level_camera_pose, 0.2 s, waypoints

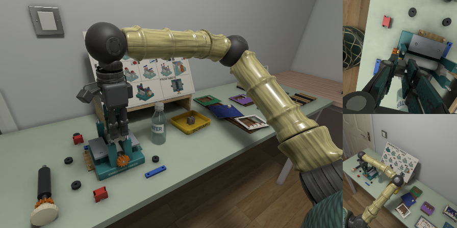R -143 294 420, 0 100 0, -55 -1 84, 20. Base. Camera 458, 2 49 87, 100 -5 0
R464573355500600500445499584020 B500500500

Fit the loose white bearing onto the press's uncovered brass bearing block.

R464574355500600500445499584012
